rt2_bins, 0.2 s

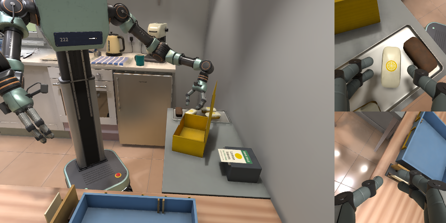R 637 -256 221, 40 33 -86, 92 -11 38, 23, tips 0 -21 145, 12 20 146, -12 20 146. L 486 489 72, 13 -48 -87, -96 -27 0, 56, tips 0 37 146, 12 -36 147, -12 -36 147. Base. Camera 1226 -259 562, -71 54 -46, 59 81 4

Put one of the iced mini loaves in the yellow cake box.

0 128 128 128 128 128 128 208 128 128 128 128 128 128 128 128 128 128 126 117 128 128 128 140 128 128 128 128 128 128 128 128 128 128 128 128
